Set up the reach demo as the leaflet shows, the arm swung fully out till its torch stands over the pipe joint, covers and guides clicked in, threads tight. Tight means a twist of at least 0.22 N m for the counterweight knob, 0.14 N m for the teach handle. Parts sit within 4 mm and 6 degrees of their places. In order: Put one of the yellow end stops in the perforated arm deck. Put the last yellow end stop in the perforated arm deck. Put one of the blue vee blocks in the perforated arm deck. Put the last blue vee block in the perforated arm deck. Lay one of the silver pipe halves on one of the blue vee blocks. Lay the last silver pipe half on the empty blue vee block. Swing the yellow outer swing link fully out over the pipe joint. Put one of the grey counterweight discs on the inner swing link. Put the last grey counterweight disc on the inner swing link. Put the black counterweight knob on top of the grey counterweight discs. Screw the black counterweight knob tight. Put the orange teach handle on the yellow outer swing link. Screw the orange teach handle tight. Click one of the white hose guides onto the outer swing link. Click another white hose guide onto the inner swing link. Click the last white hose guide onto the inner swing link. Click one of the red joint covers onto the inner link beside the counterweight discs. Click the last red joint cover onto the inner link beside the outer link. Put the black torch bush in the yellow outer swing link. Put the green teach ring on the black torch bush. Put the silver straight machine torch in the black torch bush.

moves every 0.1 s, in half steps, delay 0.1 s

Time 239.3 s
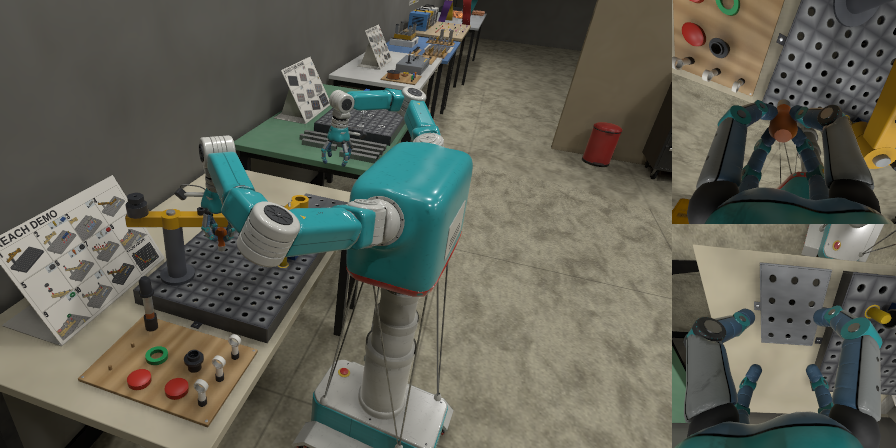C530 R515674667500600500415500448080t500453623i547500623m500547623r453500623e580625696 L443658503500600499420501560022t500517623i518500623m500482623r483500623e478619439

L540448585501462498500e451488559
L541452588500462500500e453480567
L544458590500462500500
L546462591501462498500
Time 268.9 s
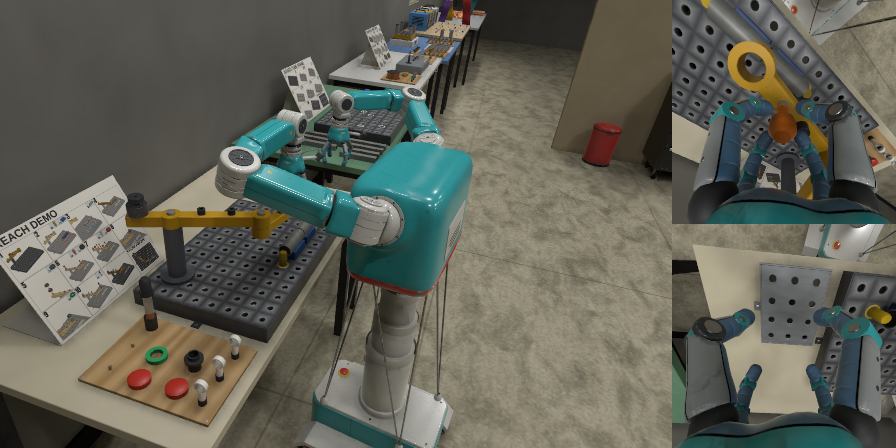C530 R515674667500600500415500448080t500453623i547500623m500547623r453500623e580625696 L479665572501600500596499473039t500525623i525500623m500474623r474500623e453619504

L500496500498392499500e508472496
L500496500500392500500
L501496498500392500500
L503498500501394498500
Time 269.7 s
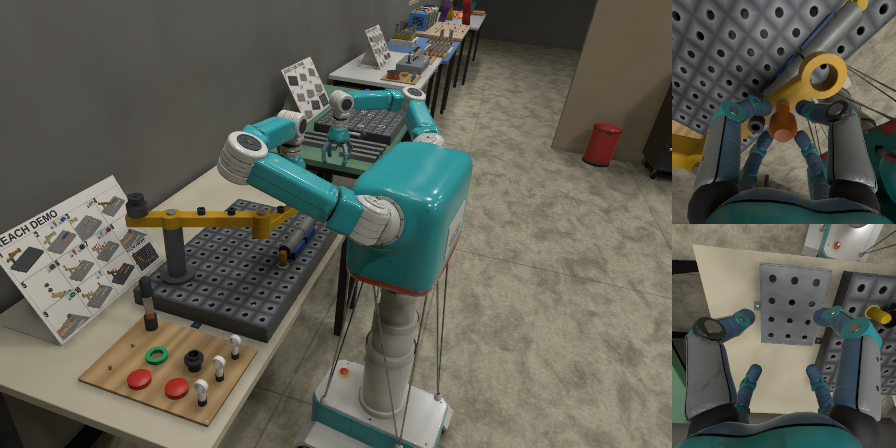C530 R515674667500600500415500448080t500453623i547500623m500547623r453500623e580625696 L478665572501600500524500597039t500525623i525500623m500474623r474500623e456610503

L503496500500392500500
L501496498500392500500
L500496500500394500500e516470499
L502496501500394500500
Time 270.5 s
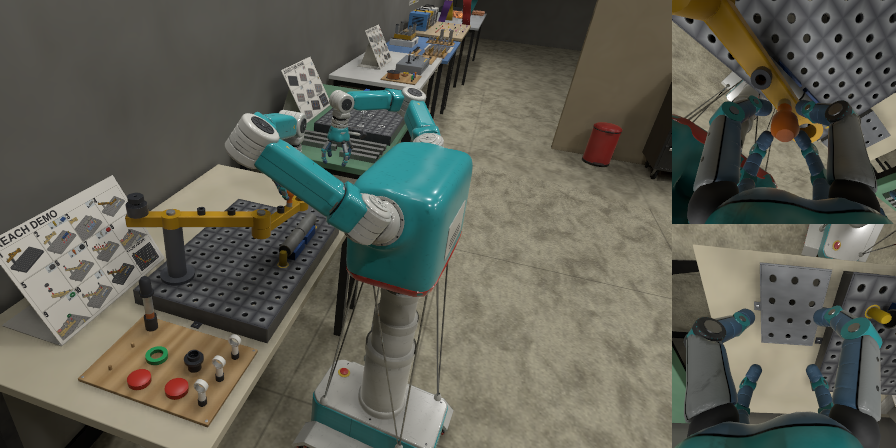C530 R515674667500600500415500448080t500453623i547500623m500547623r453500623e580625696 L478665572501600500402501522039t500525623i525500623m500474623r474500623e461599502

L503496500500460500500
L502496501500490500500
hold
hold
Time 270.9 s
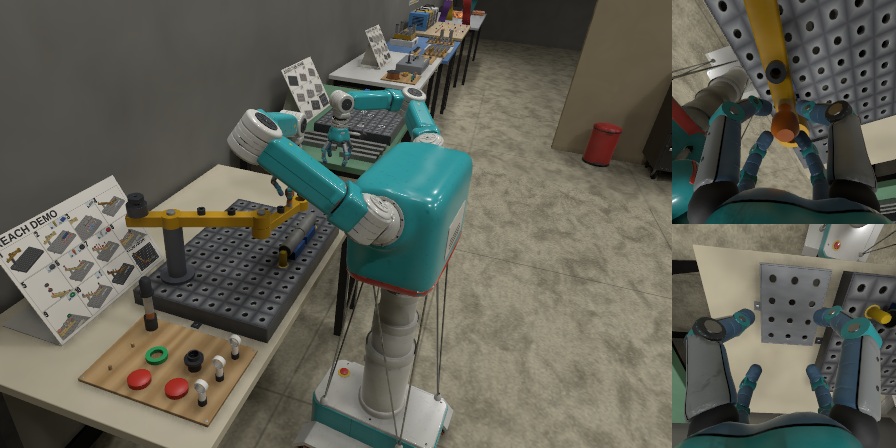C530 R515674667500600500415500448080t500453623i547500623m500547623r453500623e580625696 L478665572501600500400501494039t500525623i525500623m500474623r474500623e463597502

Lt500495500i496500500m500504500r505500500
hold
Lt500495500i496500500m500504500
Lt500495500i496500500m500504500r505500500
Lt500499500i496500500m500504500r505500500
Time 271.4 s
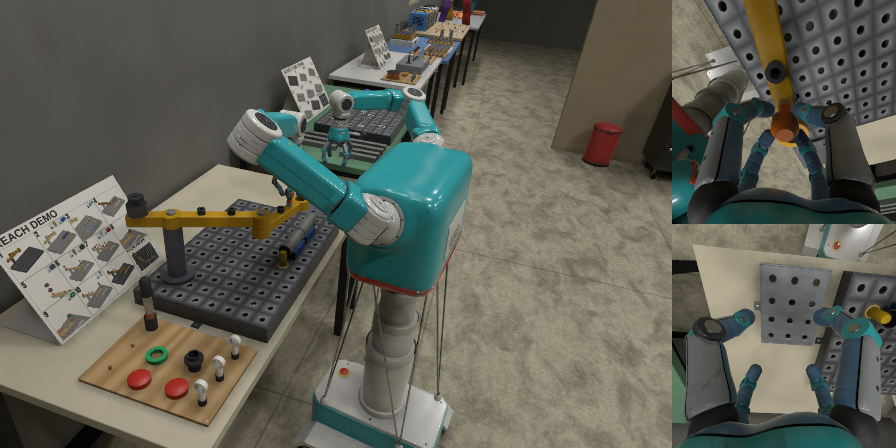C530 R515674667500600500415500448080t500453623i547500623m500547623r453500623e580625696 L478665572501600500400501494031t500521623i522500623m500477623r478500623e463597502

Lt500500499i496500500m500504500r505500500
Lt500501499i495500500m500504500r501500500
Li501500500m500504501
L501496498500524500500m500505500r500500499e500498500
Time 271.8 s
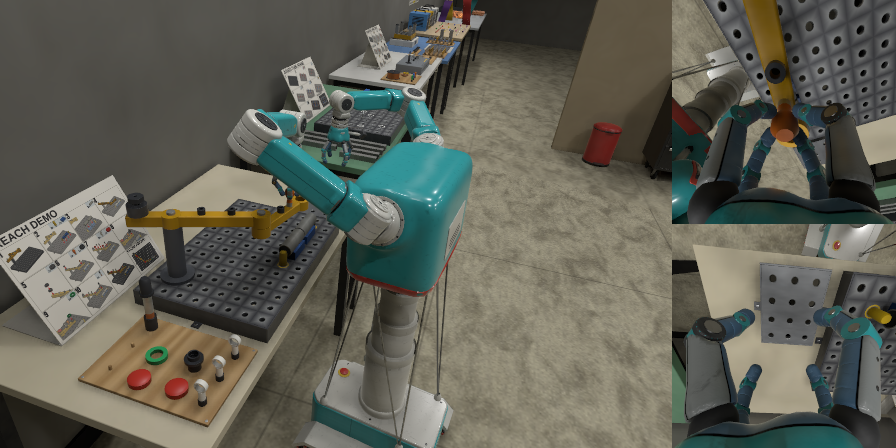C530 R515674667500600500415500448080t500453623i547500623m500547623r453500623e580625696 L478665572501600500400501494027t500521623i519500624m500481623r481500624e463597502

L501498498500566500500t500496499i493500497m500505498r507500497
L501498498500598503500t500490496i484500493m500512493r515500493
L501498498500608503500t500488495i481500491m500515491r518500492
L501496498500608500500i483500492
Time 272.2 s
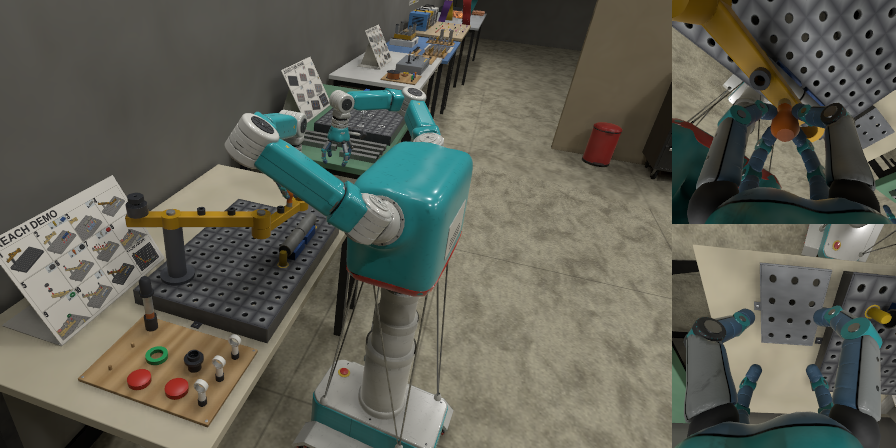C530 R515674667500600500415500448080t500453623i547500623m500547623r453500623e580625696 L479665572501600500411501545023t500520623i518500623m500483623r482500623e461599502

L500496500500610500500
L502496501502610501500r516500492
L502496501502610501500m500514493e490520500
L503496500502610501500t500489495i482500491m500515492r517500492
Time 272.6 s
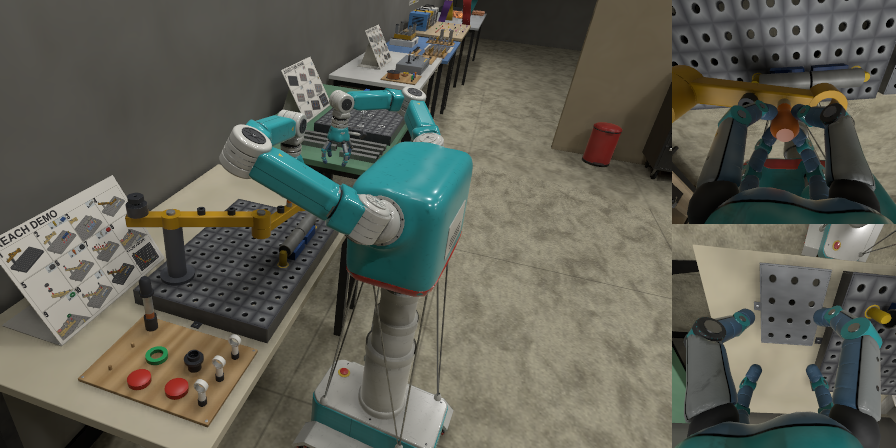C530 R515674667500600500415500448080t500453623i547500623m500547623r453500623e580625696 L478665572501600500470500596023t500520623i518500623m500484622r483500623e458605502

L503496500500610503500t500488494i480500490m500517491r519500491
L504496501500608500500t500486493i477500488m500519489r521500489
L504496501500608500500t500485492i477500487m500520488r522500488
L504496501502610501500i476500487
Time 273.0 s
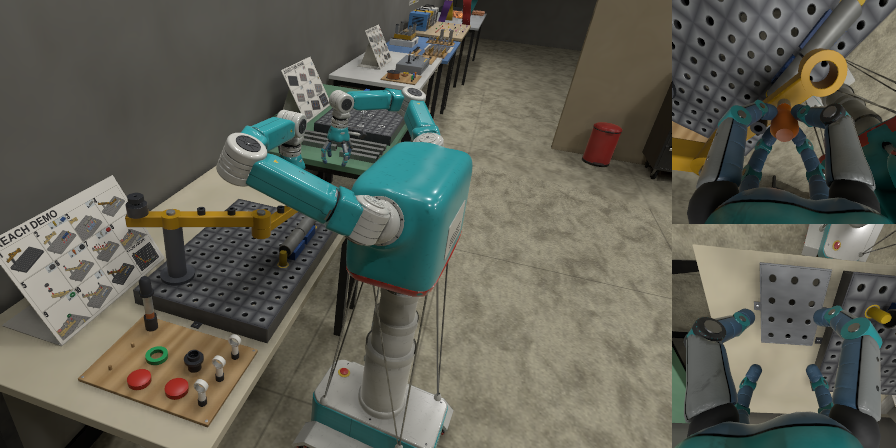C530 R515674667500600500415500448080t500453623i547500623m500547623r453500623e580625696 L478665572501600500548500588022t500519622i518500623m500484622r483500623e456610503

L504496501502610501500t500486493e494518505
L506496499500610500500
L507496500500610500500
L507496500500610500500
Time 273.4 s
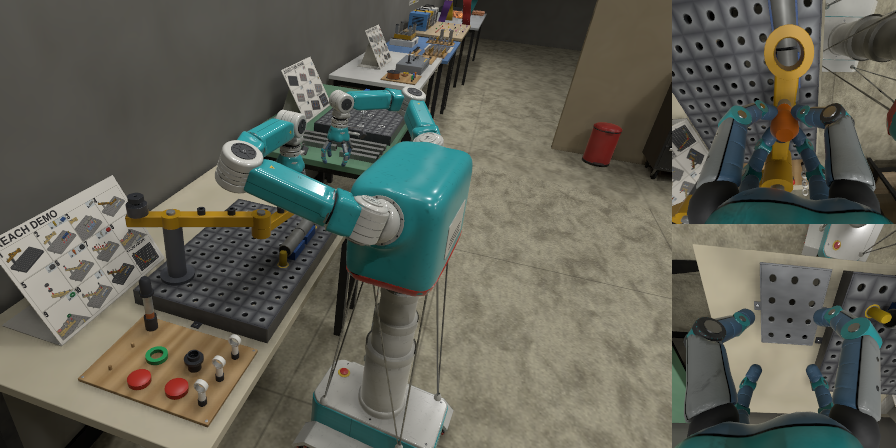C530 R515674667500600500415500448080t500453623i547500623m500547623r453500623e580625696 L478665572501600500597499525022t500519622i518500623m500484622r483500623e454615503

L507494500502610501500
L507494500502610501500
L507496497500610500500e497516505
L507496497500610500500
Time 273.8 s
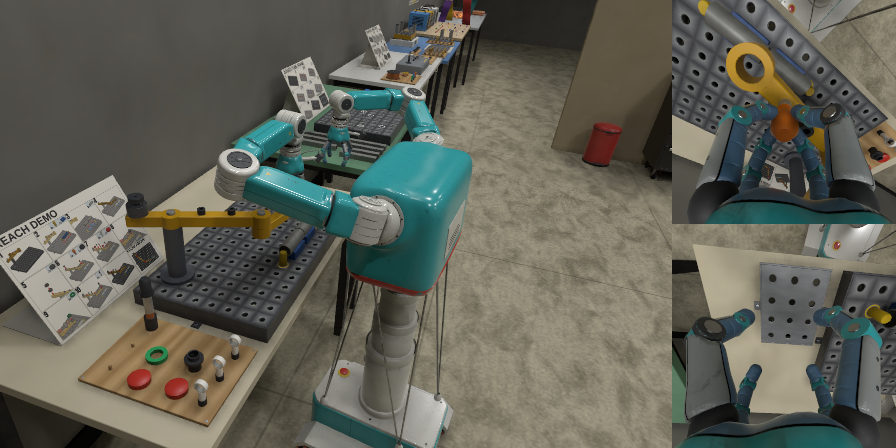C530 R515674667500600500415500448080t500453623i547500623m500547623r453500623e580625696 L478665572501600500585499448022t500519622i518500623m500484622r483500623e452621505

L507494497502612501500
L507496497502612501500
L507496497499612502500
L507496497499588502500
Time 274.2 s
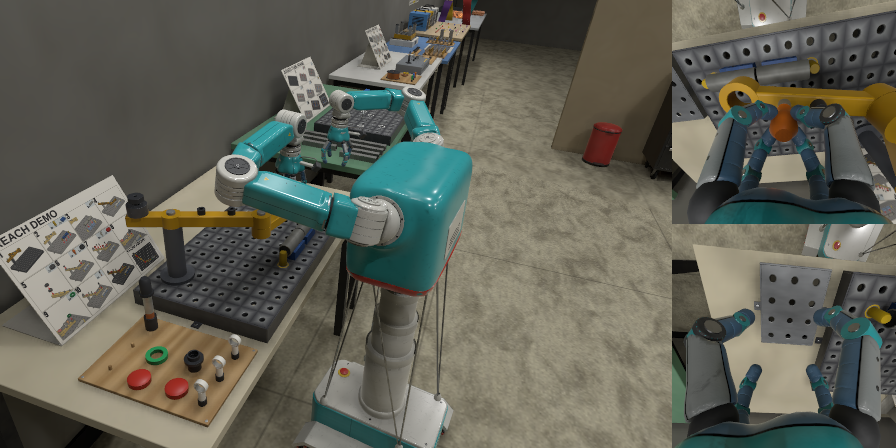C530 R515674667500600500415500448080t500453623i547500623m500547623r453500623e580625696 L478665572501600501522500402022t500519622i518500623m500483622r483500623e451625506

L505496496500546500500
hold
Li477499487m500520489r523499487
hold
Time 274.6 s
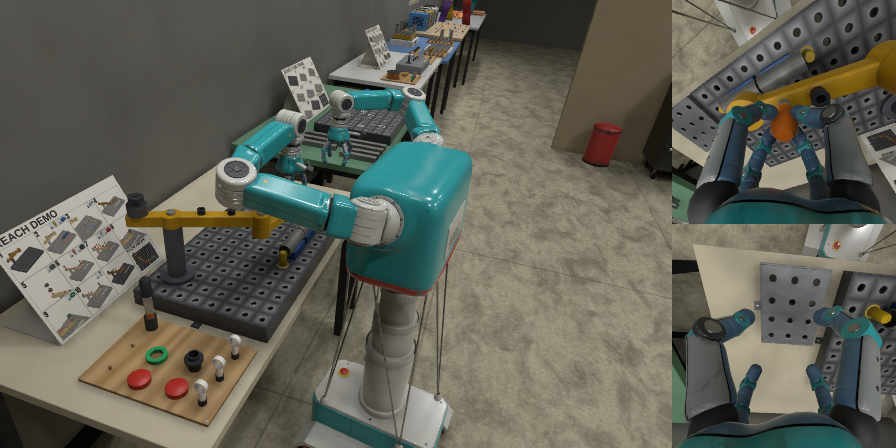C530 R515674667500600500415500448080t500453623i547500623m500547623r453500623e580625696 L478665572501600500493500400022t500518622i518500623m500483622r482500623e451627507

hold
L506496495
Li477499487m500521489r523499487
Li477499486m500520489r523499487
Li477499487r523499487
Li477498487r523498487
Li477498487r523498487
L505496496t500493497i488499494m500511495r512499494
L504496498500502500500t500501500i499500500m500501500r501500500
L501494498500500500500t500501500i501500500m500499500r499500500
Lt500503500i503500500m500498500r498500500
Lt500503499i504500499m500497499r497500499
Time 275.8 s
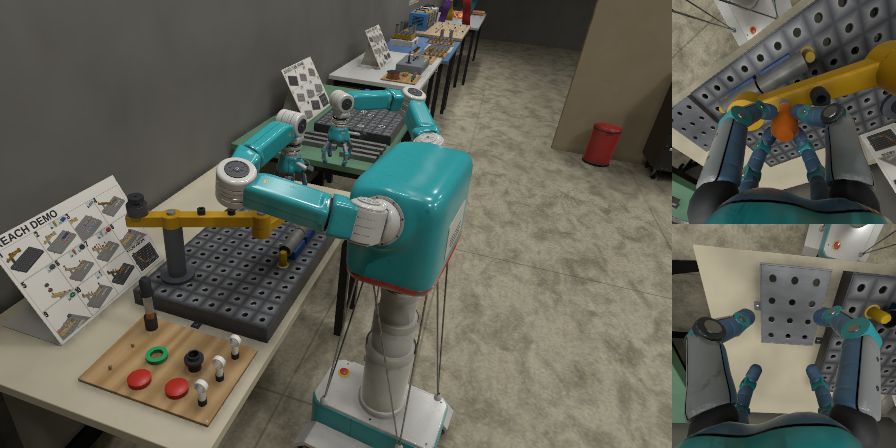C530 R515674667500600500415500448080t500453623i547500623m500547623r453500623e580625696 L478665572501600500493500400026t500520623i519500623m500481623r480500624e451627507

Lt500505500i506500499m500494499r494500499
Lt500503501i505500500m500494500
Lt500502501
L503488500
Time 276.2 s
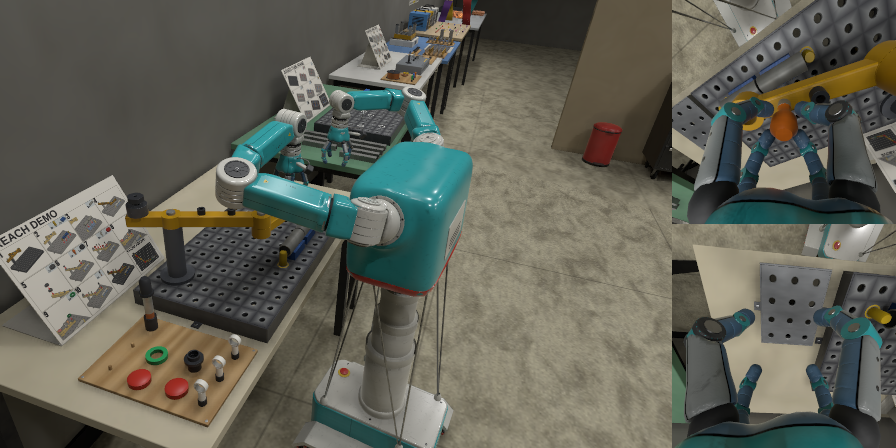C530 R515674667500600500415500448080t500453623i547500623m500547623r453500623e580625696 L478665572501600500493500400035t500525623i524500623m500476622r476500623e451627506

L503474500
L501456498e505472496
L495442497500498500500
L481436492500492500500
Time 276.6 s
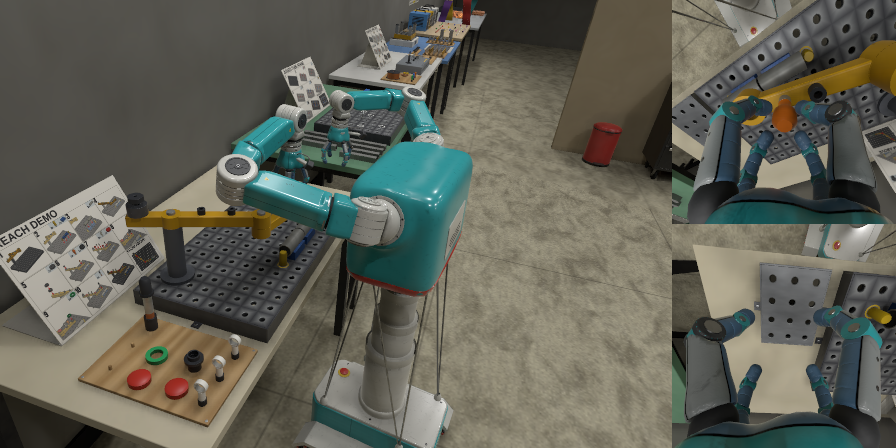C530 R515674667500600500415500448080t500453623i547500623m500547623r453500623e580625696 L478660572501600500493500400038t500525623i525500623m500474623r474500623e452624507

L463436483500486500500e506468475
L444446472500478500500e508458457
L429458462500470500500e508464444
L424470451500464500500
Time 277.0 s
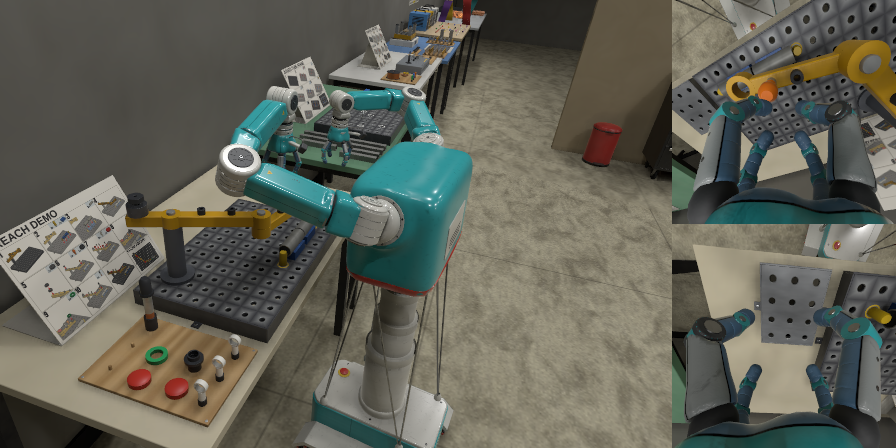C530 R515674667500600500415500448080t500453623i547500623m500547623r453500623e580625696 L470648569501600500503500400038t500525623i525500623m500474623r474500623e453616501

L424484444500462500500
L426494438499462502500
L431500432499462502500
L440506426500462500500
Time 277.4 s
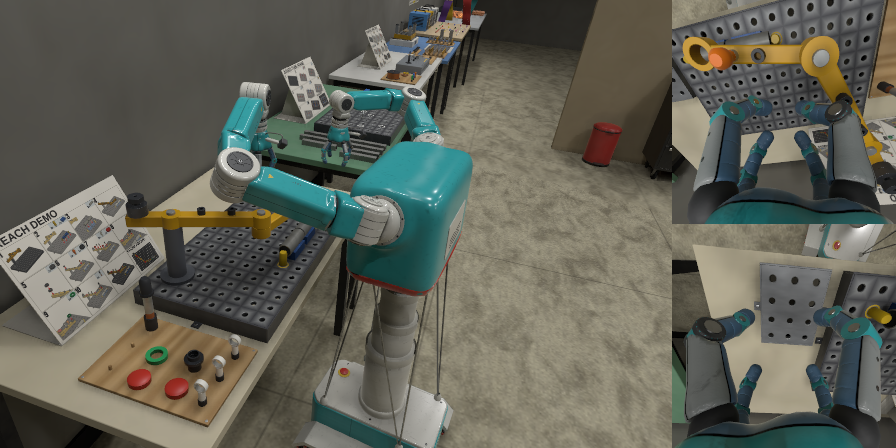C530 R515674667500600500415500448080t500453623i547500623m500547623r453500623e580625696 L454644557501600500530500405038t500525623i525500623m500474623r474500623e454615489

L447514423500462500500
L453520421499460502500e516508428
L460524418499460502500
L470526415500462500500
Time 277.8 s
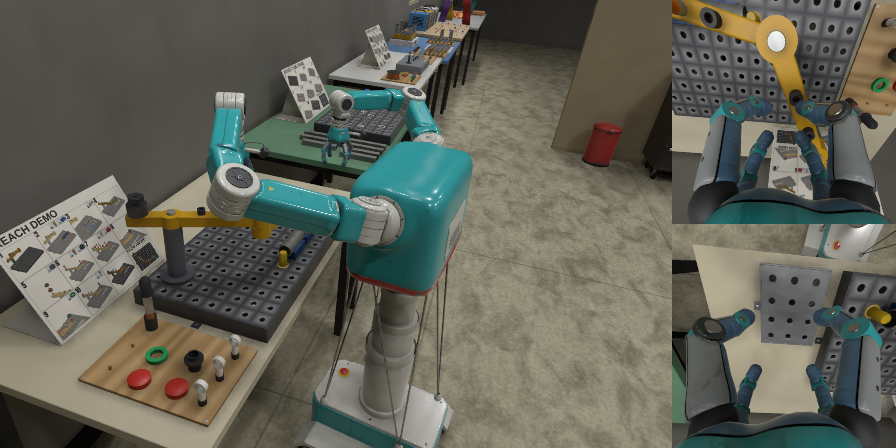C530 R515674667500600500415500448080t500453623i547500623m500547623r453500623e580625696 L441648541501600500556500417038t500525623i525500623m500474623r474500623e456617474

L475530414500462500500
L481536413500462500500
L488538413500462500500
L497540414500462500500
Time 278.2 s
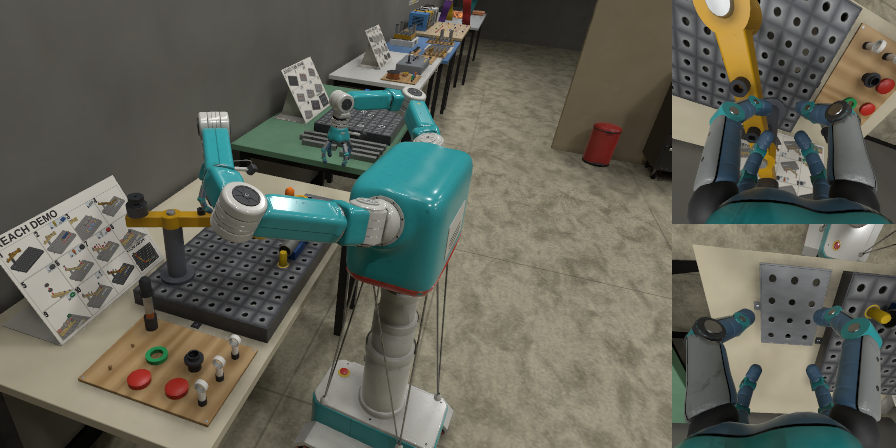C530 R515674667500600500415500448080t500453623i547500623m500547623r453500623e580625696 L435655523501600501578500437038t500525623i525500623m500474623r474500623e462620458

L503542416500462500500
L509544418500462500500
L514546417500462500500
L520548419500462500500
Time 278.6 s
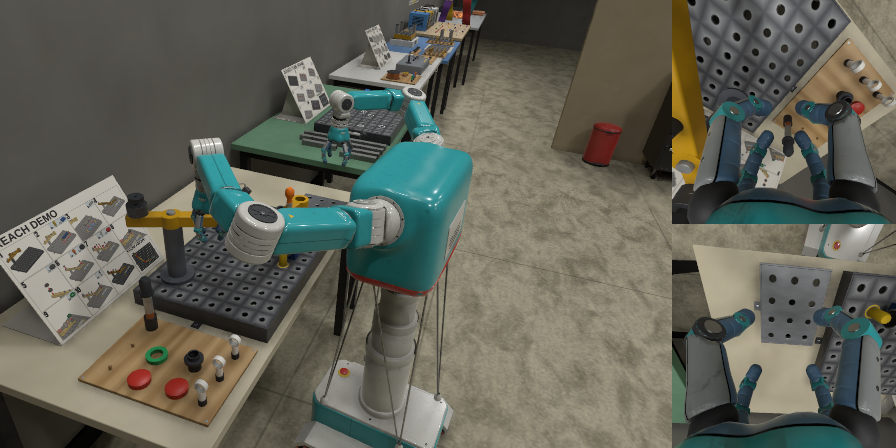C530 R515674667500600500415500448080t500453623i547500623m500547623r453500623e580625696 L435665505500600501592500461038t500525623i525500623m500474623r474500623e473622443

L525550422500462500500
L529552428500462500500
L532554430500462500500
L537556433500462500500
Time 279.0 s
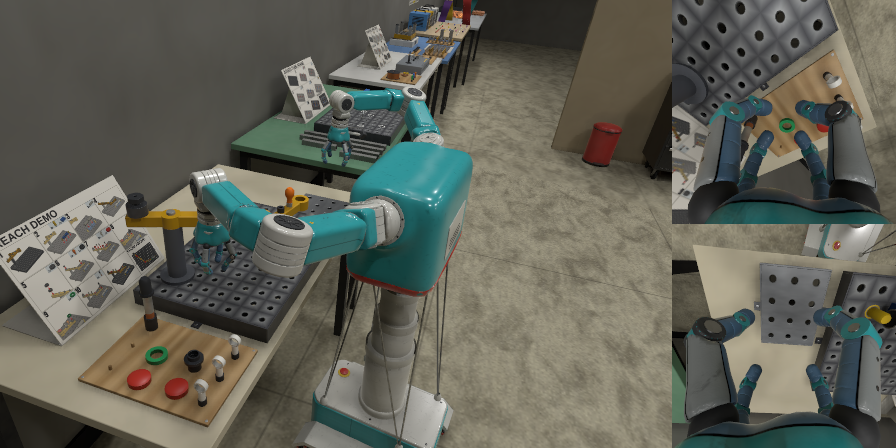C530 R515674667500600500415500448080t500453623i547500623m500547623r453500623e580625696 L440677488500600501599500489038t500525623i525500623m500474623r474500623e487620432

L539558437500462500500
L539558444500462500500
L539558452500462500500
L534556463500464500500
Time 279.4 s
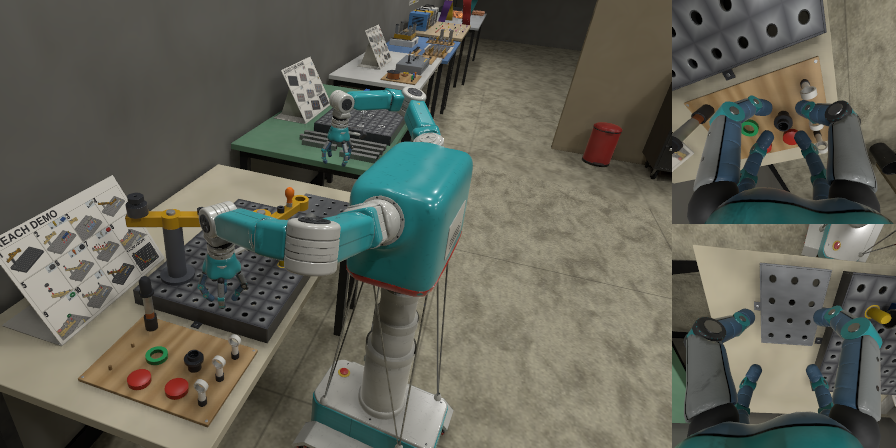C530 R515674667500600500415500448080t500453623i547500623m500547623r453500623e580625696 L448690475500600500598500518038t500525623i525500623m500474623r474500623e500616427

L527550472500466500500
L517542483500474500500
L511534491500484500500
L505524496500492500500
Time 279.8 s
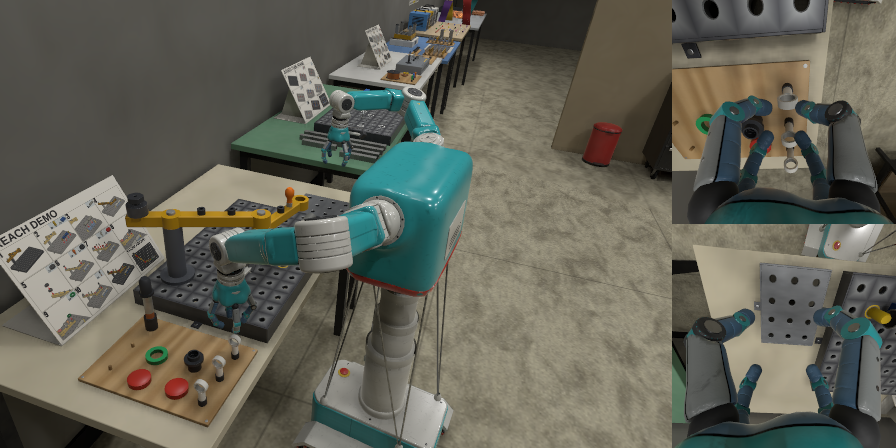C530 R515674667500600500415500448080t500453623i547500623m500547623r453500623e580625696 L454702468500600500591500541038t500525623i525500623m500474623r474500623e503614426

hold
hold
hold
L501516496500492500500
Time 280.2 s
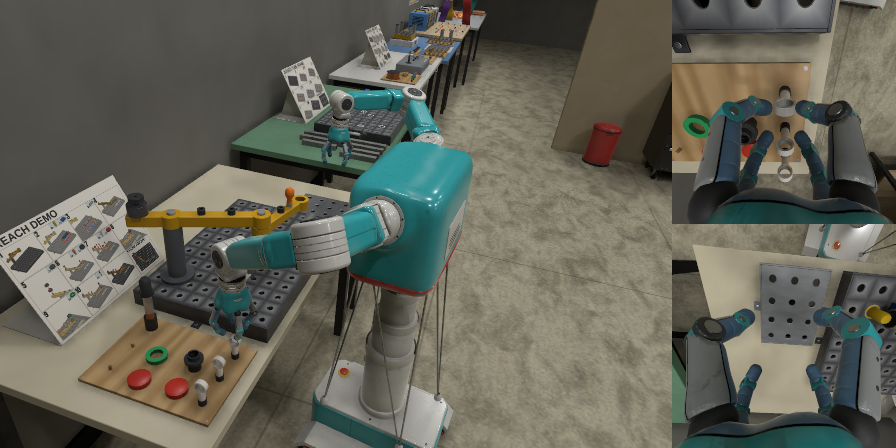C530 R515674667500600500415500448080t500453623i547500623m500547623r453500623e580625696 L455705468500600500590500545038t500525623i525500623m500474623r474500623e502615426

L500538493500486500500
L500554493500488500500
L500556497500494500500
L501546498
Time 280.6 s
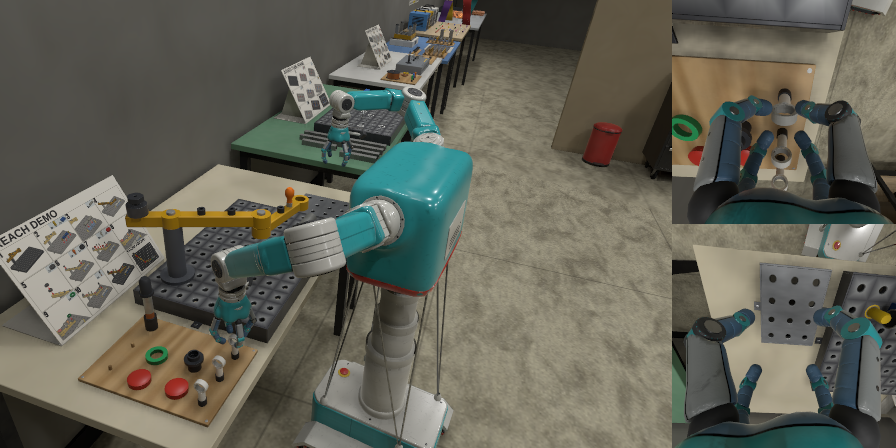C530 R515674667500600500415500448080t500453623i547500623m500547623r453500623e580625696 L454713467500600500586500551038t500525623i525500623m500474623r474500623e499617427

L501532498
L501516498
hold
hold
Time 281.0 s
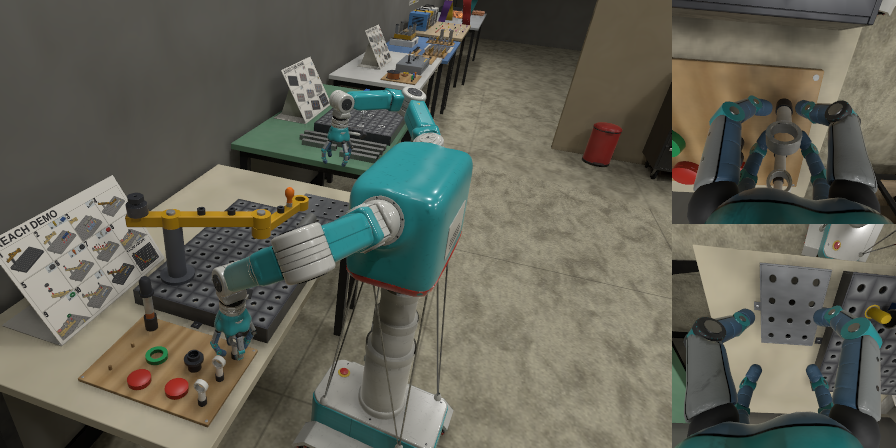C530 R515674667500600500415500448080t500453623i547500623m500547623r453500623e580625696 L454721467500600500586500552038t500525623i525500623m500474623r474500623e495621427

hold
L502494504t500495500i495500500m500504500r504500500
L503494507
Lt500495500m500504500r504500500
L502496501t500495500i495500500m500505500r504500500
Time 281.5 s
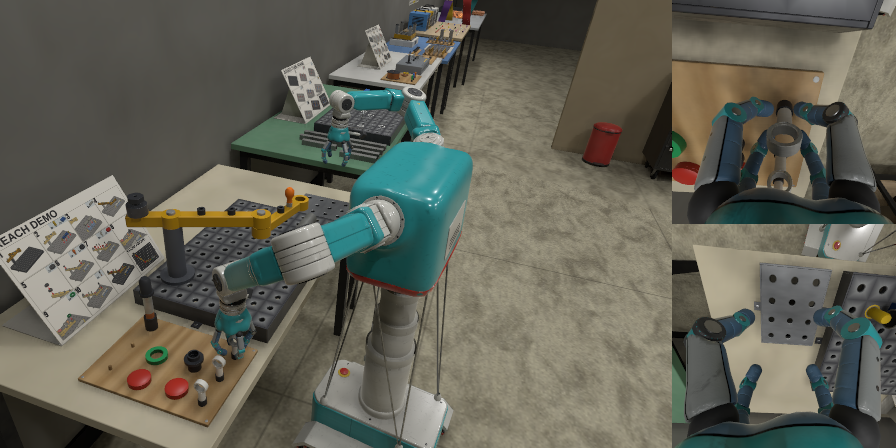C530 R515674667500600500415500448080t500453623i547500623m500547623r453500623e580625696 L455720467500600500586500552032t500522623i523500623m500477623r476500623e495621427

Lt500495500i495500500r504500500
Lt500495500i495500500m500505500r504500500
Lt500495500i495500500m500505500r505500500
Lt500495500i495500500m500505500r505500500
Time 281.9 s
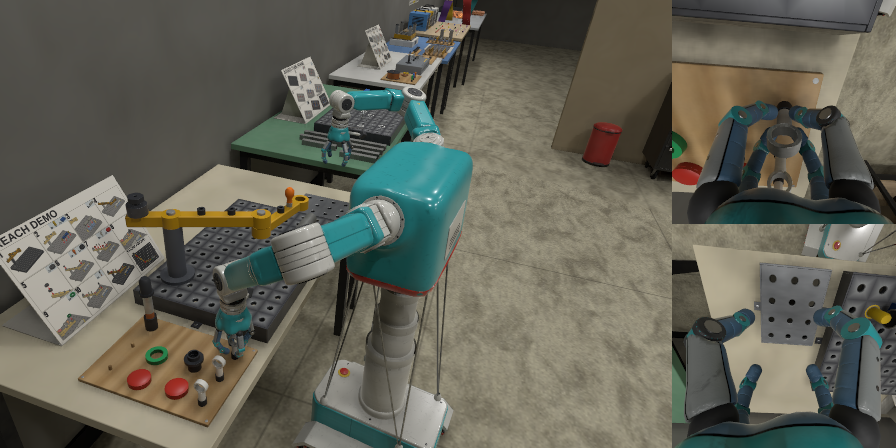C530 R515674667500600500415500448080t500453623i547500623m500547623r453500623e580625696 L455720467500600500586500552021t500516623i517500623m500481623r481500623e495621427

Lt500495500i495500500m500505500r505500500
Lt500498500i495500500m500505500r505500500
Lt500501500i499500500m500501500r505500500
Li500500499m500500499r505500500
